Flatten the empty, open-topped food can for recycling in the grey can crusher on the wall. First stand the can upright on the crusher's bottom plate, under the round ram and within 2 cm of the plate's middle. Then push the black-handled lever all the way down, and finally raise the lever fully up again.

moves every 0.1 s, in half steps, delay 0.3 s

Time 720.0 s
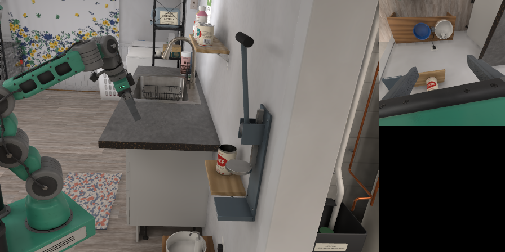C523 R458611543535591524471486595110e363586485

hold
R502500502502502500500
R507498503504506501500
R513496504506512501500
R519498505510518502500
R522496509515522504500
R528494510517528503500
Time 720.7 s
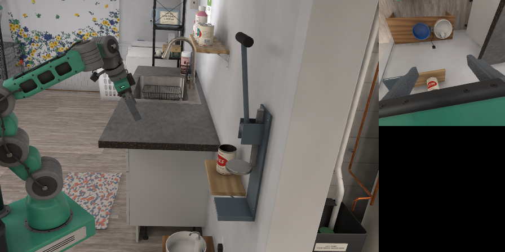C523 R459611543536590525474484595110e363585485

R532494509519530503500
R529492508521530505500
R529492506521532505500
R529494506519532505500
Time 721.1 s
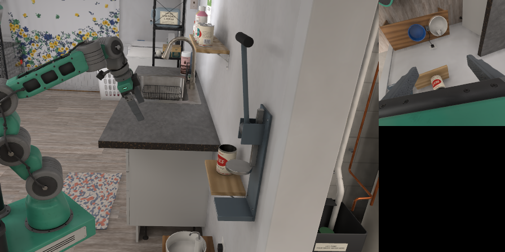C523 R464610545538588528492473596110e365585486

R527492506519532505500
R529492506521530505500
R529494504521530505500
R527494502519530505500
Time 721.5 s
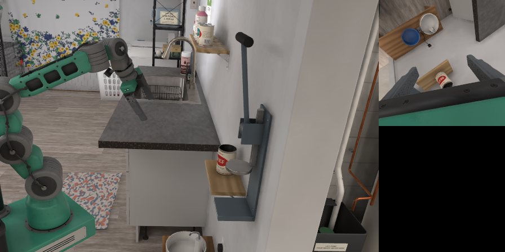C523 R470609547541585531516459590110e367584487

R525494504519530507500
R525494502521530507500
R524494500521530505500
R522494501519530505500
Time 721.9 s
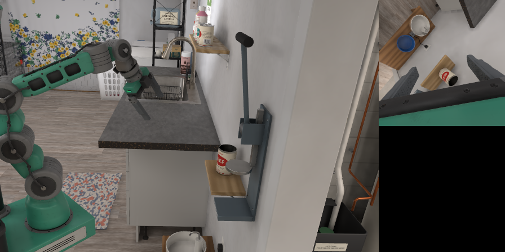C523 R476607548545582534537448577110e368583489

R522496501519530507500
R522496501521530507500
R522496499521530507500
R520496497519530507500
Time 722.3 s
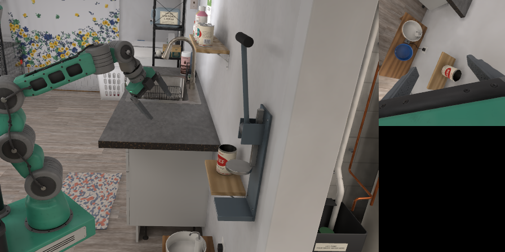C523 R481606548549579536555440557110e369583489

R520498497520530509500
R518500499520530509500
R518500497519530507500
R518502497521530507500
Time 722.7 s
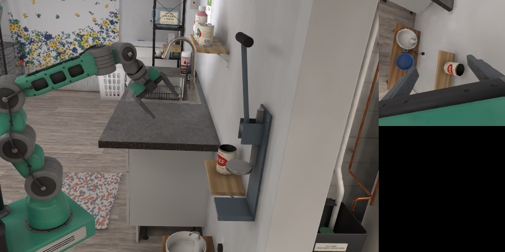C523 R486605548553577536570436533110e370583489

R518502497521528507500
R518504497520528509500
R516506496520530509500
R517506495520530509500
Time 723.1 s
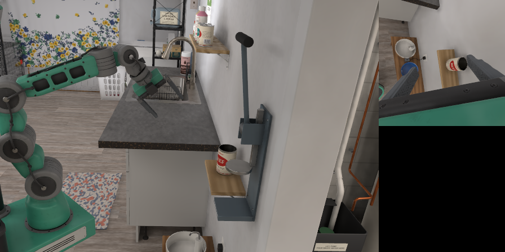C523 R490606547556574536578438506110e370582489

R517508495520530509500
R519514495520530509500
R519516495519530507500
R519516495517530507500
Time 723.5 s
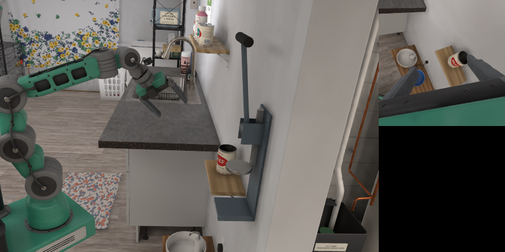C523 R494607546559573534581445480110e371582489

R522518497518530509500
R524520496520530509500
R528524496519530507500
R530526495517530507500
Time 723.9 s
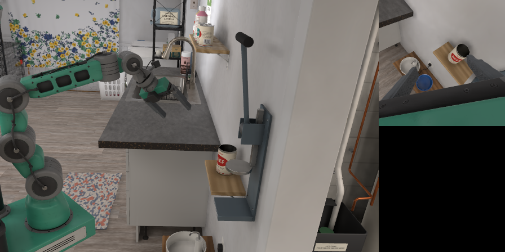C523 R498611545562573531576455454110e372582489

R534530497517532507500
R538534496517532507500
R542536498517530505500
R548540497517532503500
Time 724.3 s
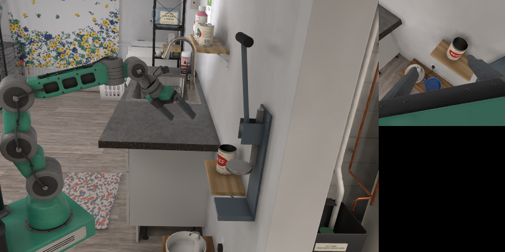C523 R504616544564572527566467432110e376582490

R554544496517532503500
R560548495517532503500
R568552494518532501500
R572558493518532499500
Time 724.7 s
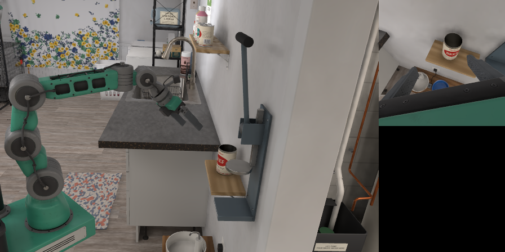C523 R514624544566572521548480415110e383581493

R569556491516530500500
R562552493514526498500
R548540495512520496500
R530526495506512497500
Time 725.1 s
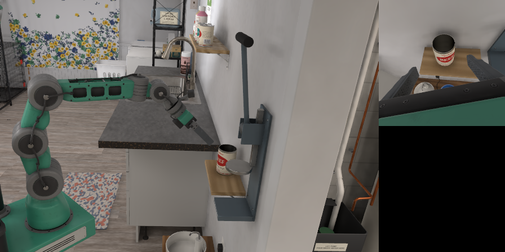C523 R529636542569571514527493404110e394582498

R514512496
R506506499502500500500
R502500502502500500500
hold
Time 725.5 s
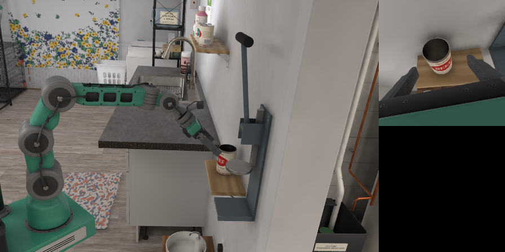C523 R537644541571570509514499401110e403584502

hold
R504508501499500496500
R513522506501500492500
R522540513502500488500
